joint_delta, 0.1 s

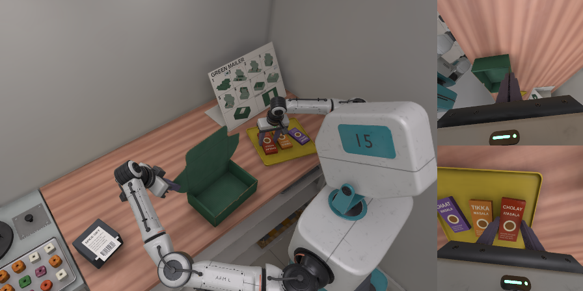R joints 90 51 -90 93 80 -88 75, 535 -311 23, 14 -10 -98, 55 84 0, 57. L joints 87 38 -63 59 108 -98 -65, 573 202 157, -3 -57 -82, 100 -3 -2, 2. Torso joints 313. Base. Camera 2 571 1108, 47 -48 -74, -72 -69 0

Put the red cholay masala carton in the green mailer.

R504500502500502495499498 L500500500500500500500498 B500500500
